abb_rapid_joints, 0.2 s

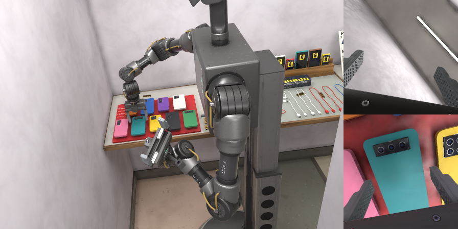R joints 50 55 -71 82 -72 -19 21, 465 -458 901, 0 0 -100, -100 3 0, 87. L joints 4 14 -41 137 70 48 -136, 319 329 1370, 6 55 83, -52 -69 50, 110. Torso joints 924. Base. Camera 241 1082 1972, 1 -82 -57, -99 7 -13
T_ROB_R: MoveAbsJ [50.2,54.8,-71.0,81.7,-71.6,-19.2,21.4], vmax, fine, tool0;
T_ROB_R: g_MoveTo 87.2;
T_ROB_L: MoveAbsJ [4.0,13.7,-41.5,137.1,70.1,48.3,-136.0], vmax, fine, tool0;
T_ROB_L: g_MoveTo 110.0;
Set_torso [923.5];
Set_base [0.0,0.0,0.0];

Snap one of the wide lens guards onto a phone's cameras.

T_ROB_R: MoveAbsJ [47.1,61.3,-69.6,94.7,-72.8,-20.5,28.6], vmax, fine, tool0;
T_ROB_R: g_MoveTo 64.2;
T_ROB_L: MoveAbsJ [3.9,13.7,-41.6,137.3,70.0,48.4,-136.2], vmax, fine, tool0;
